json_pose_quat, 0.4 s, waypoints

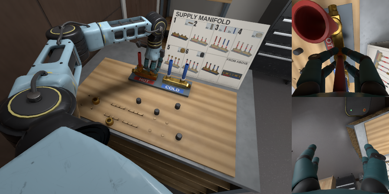R 447 -320 360, 0 0 -100, 0 100 0, 112, tips 19 -66 131, 19 66 131, -19 66 131, -19 -66 131. L 515 392 87, 0 0 -100, 98 21 0, 6, tips 19 10 130, 19 -12 131, -19 -9 130, -19 8 131. Base. Head 44 53. Camera 108 51 562, 43 42 -80, 69 -72 0
{"right": {"position": [0.447, -0.320, 0.360], "rotation": [0.001, 0.000, -1.000, 0.000], "gripper": 0.112, "thumb": [0.019, -0.066, 0.131], "index": [0.019, 0.066, 0.131], "middle": [-0.019, 0.066, 0.131], "ring": [-0.019, -0.066, 0.131]}, "left": {"position": [0.515, 0.392, 0.087], "rotation": [0.000, 0.630, 0.777, -0.002], "gripper": 0.006, "thumb": [0.019, 0.010, 0.130], "index": [0.019, -0.012, 0.131], "middle": [-0.019, -0.009, 0.130], "ring": [-0.019, 0.008, 0.131]}, "base": [0.000, 0.000, 0.000], "head": [0.763, 0.922]}

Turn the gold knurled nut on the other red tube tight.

{"right": {"position": [0.447, -0.321, 0.360]}, "left": {"position": [0.515, 0.393, 0.089], "rotation": [0.001, 0.939, 0.344, -0.003], "gripper": 0.000, "thumb": [0.018, 0.004, 0.127], "index": [0.019, 0.002, 0.125], "middle": [-0.019, 0.002, 0.125], "ring": [-0.019, -0.006, 0.124]}, "base": [0.000, 0.000, 0.001], "head": [0.757, 0.921]}
